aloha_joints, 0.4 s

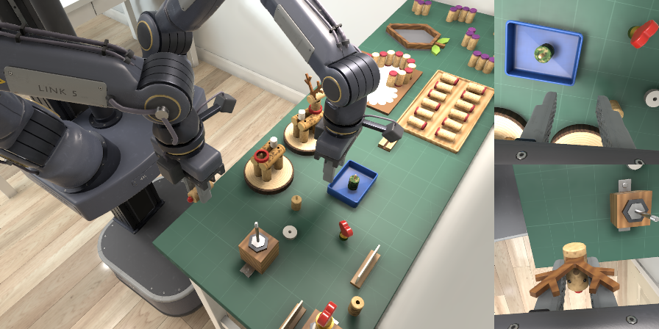R joints -6 23 20 99 -27 71 -46, 428 -117 187, 0 0 -100, 99 -11 0, 21. L joints -12 50 3 68 -23 69 23, 583 112 102, 0 0 -100, 0 -100 0, 41. Torso joints 464. Base. Camera 728 -339 685, -40 49 -77, 82 56 -8
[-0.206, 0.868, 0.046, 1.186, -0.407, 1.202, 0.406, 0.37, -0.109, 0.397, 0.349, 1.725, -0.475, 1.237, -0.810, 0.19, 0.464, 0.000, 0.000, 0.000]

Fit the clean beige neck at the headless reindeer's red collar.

[-0.328, 0.841, 0.047, 1.339, -0.403, 1.122, 0.566, 0.37, -0.109, 0.398, 0.349, 1.724, -0.475, 1.237, -0.810, 0.00, 0.464, 0.000, 0.000, 0.000]
